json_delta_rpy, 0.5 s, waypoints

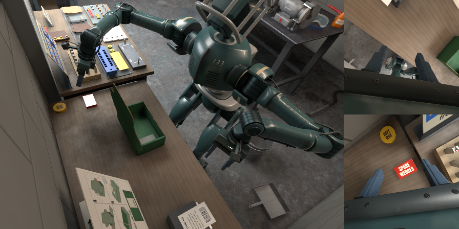R 549 -356 939, 34 -14 -93, -50 -87 -5, 80. L 364 329 972, 26 -8 -96, 25 -96 15, 60. Base. Camera 788 443 1647, -49 -42 -77, -75 64 13

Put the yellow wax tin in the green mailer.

{"right": {"position": {"x": 109.2, "y": -14.7, "z": -40.0}, "rotation": {"roll": -5.7, "pitch": -4.3, "yaw": -11.5}, "grip": 0.82}, "left": {"position": {"x": 0.1, "y": 0.1, "z": 0.0}}}
